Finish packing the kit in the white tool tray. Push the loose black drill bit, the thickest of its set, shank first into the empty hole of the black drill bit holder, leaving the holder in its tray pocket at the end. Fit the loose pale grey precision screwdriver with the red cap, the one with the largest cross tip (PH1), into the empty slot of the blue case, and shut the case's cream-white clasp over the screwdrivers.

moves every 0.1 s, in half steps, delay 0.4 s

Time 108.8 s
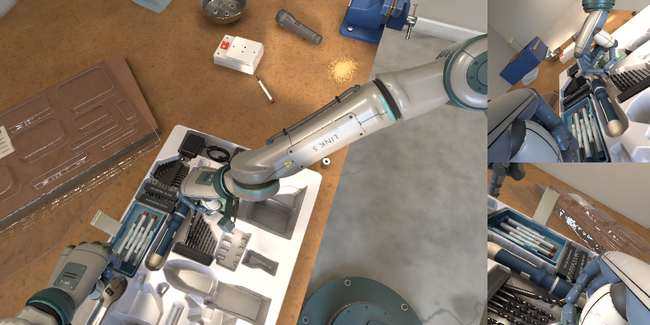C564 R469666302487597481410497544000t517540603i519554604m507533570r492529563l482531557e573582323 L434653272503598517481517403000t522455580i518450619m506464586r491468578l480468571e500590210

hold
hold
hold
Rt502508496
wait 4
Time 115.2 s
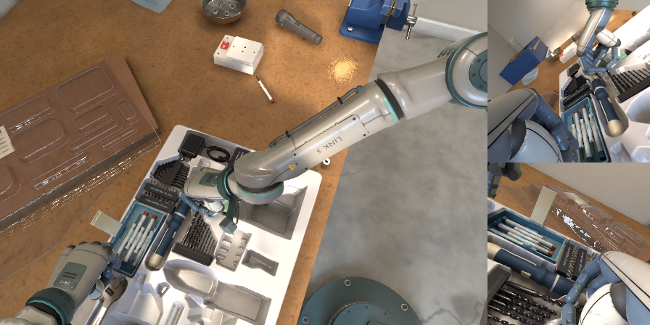C564 R470666302486597480411497546000t518540604i520554603m507533570r492529563l482531557e574581323 L434653272504598517481517403000t522455580i518450619m506464586r491468578l480468571e500590210

R500500500500494500500
hold
R500498502
hold
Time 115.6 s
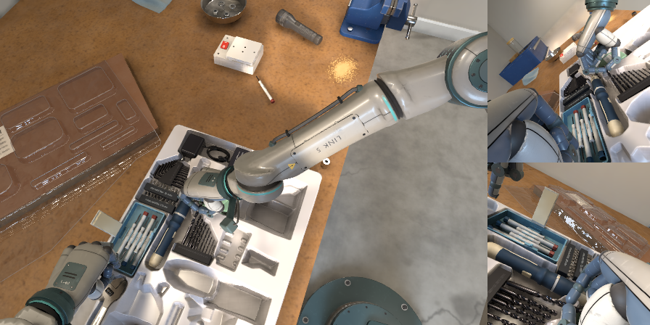C564 R470666302486597480411496545000t518540604i520554603m507533570r492529563l482531557e574581323 L434653272504598517481517403000t522455580i518450619m506464586r491468578l480468571e500590210

hold
R500500500496496501500
R500500502494492501500
R499502504496494501500
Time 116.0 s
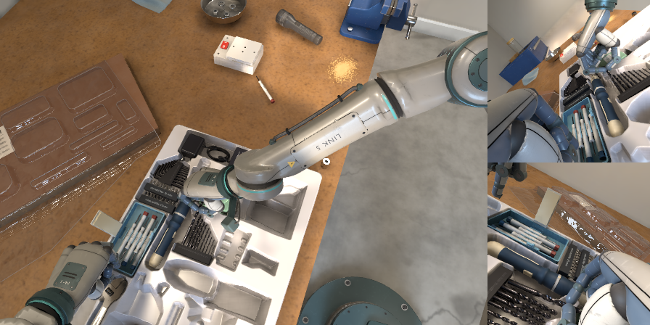C564 R470666302487597479410496543000t518540604i520554603m507533570r492529563l482531557e574582324 L434653272504598517481517403000t522455580i518450619m506464586r491468578l480468571e500590210

hold
hold
hold
R500498500509500495500
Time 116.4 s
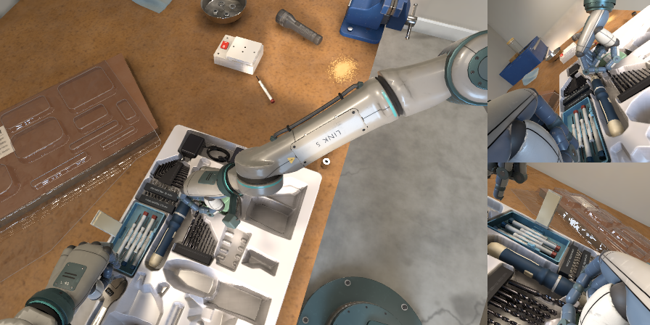C564 R470666302487596477408497540000t518540604i520554603m507533570r492529563l483531557e575583325 L434653271504598517481517403000t522455580i518450619m506464586r491468578l480468571e500590210

R498496500517500493500
R496494497519502493500
R498496500519504493500
R498496502513506496500
